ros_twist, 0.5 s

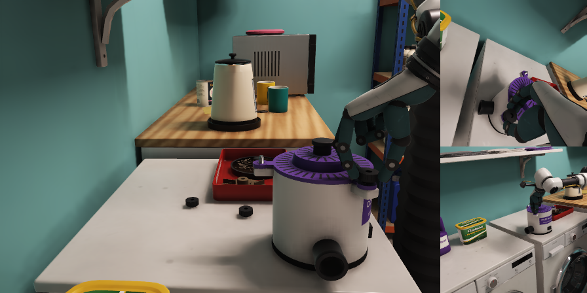R 601 -260 170, 1 0 -100, -20 -98 0, 22, tips 16 27 125, 24 64 126, 6 65 126, -10 43 56, -22 42 51. Base. Camera 1133 -267 354, -89 -35 -28, -36 93 -3

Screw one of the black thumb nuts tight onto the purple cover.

twist: {linear: {x: 0.000, y: 0.002, z: -0.001}, angular: {x: 0.00, y: -0.01, z: 1.53}}
gripper: {position: 0.038}
thumb: {thumb_x: -0.001, thumb_y: -0.013, thumb_z: 0.001}
index: {index_x: 0.000, index_y: 0.018, index_z: 0.001}
middle: {middle_x: 0.000, middle_y: 0.017, middle_z: 0.001}
ring: {ring_x: 0.000, ring_y: -0.002, ring_z: 0.014}
little: {little_x: 0.001, little_y: -0.005, little_z: 0.011}
cmd_vel: {linear: {x: 0.000, y: 0.000}, angular: {z: 0.000}}
